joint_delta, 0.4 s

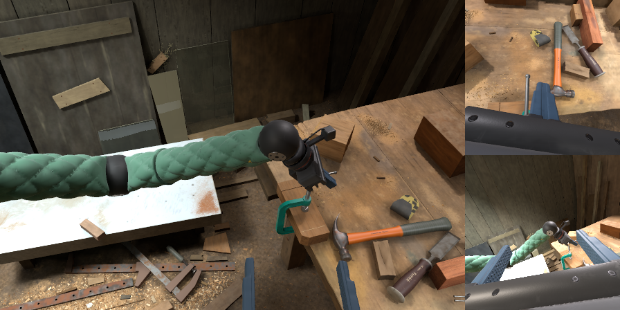R joints 40 42 -12 123 -79 55 -16, 690 -175 1176, 33 94 -7, 94 -33 -4, 110. L joints 45 20 -29 96 -152 84 17, 958 139 873, 64 -17 -75, -26 -97 0, 0. Torso joints 572. Camera 531 -392 1688, 21 63 -75, 95 -32 0

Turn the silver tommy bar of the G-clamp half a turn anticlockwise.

L500501501503501502501501
